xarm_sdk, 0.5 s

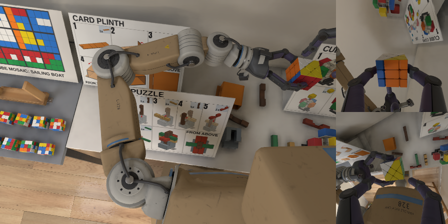R 407 -81 1226, -18 30 -94, -25 -94 -25, 75, tips 0 -46 146, 0 46 146. L 403 -63 1164, 1 -99 -11, 98 3 -17, 53, tips 0 37 146, 0 -33 147. Base. Camera 52 216 1691, 29 6 -95, 25 -97 1
right.set_servo_cartesian([407.1, -81.3, 1225.6, -165.3, 14.0, -11.3])
right.set_gripper_position(509)
right.move_thumb(0.0, -46.3, 146.1)
right.move_index(0.0, 45.7, 146.5)
left.set_servo_cartesian([403.2, -63.3, 1163.6, -122.3, 78.1, 148.8])
left.set_gripper_position(359)
left.move_thumb(0.0, 37.3, 145.8)
left.move_index(0.0, -32.5, 146.6)
base.move(0.0, 0.0, 0.0)

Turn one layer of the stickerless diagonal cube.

right.set_servo_cartesian([409.7, -88.8, 1217.2, -157.3, 37.5, -33.8])
right.set_gripper_position(516)
right.move_thumb(0.0, -47.4, 146.1)
right.move_index(0.0, 46.1, 146.4)
left.set_servo_cartesian([406.1, -46.6, 1171.8, -108.4, 45.8, 167.9])
left.set_gripper_position(256)
left.move_thumb(0.0, 32.6, 145.4)
left.move_index(0.0, -25.9, 144.9)
base.move(0.1, -0.1, 0.0)
